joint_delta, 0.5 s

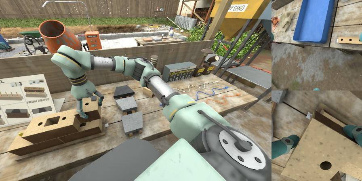R joints 90 15 -73 97 -138 135 138, 461 -12 1012, 0 1 -100, 26 97 1, 89, tips 0 -40 146, 54 23 148, -55 23 147. L joints 119 -5 79 131 83 104 118, 372 571 1167, 67 47 -57, 37 -88 -29, 142, tips 0 82 146, 71 -41 147, -71 -41 147. Torso joints 331. Base. Head -33 41. Camera 90 -37 1375, 63 -41 -66, -55 -84 0

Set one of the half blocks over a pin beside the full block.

R486462486471483483514485t500511497i452488490m548487490 L501499500501499500499500t500501500i499501500m500500500 B500500500 E500500
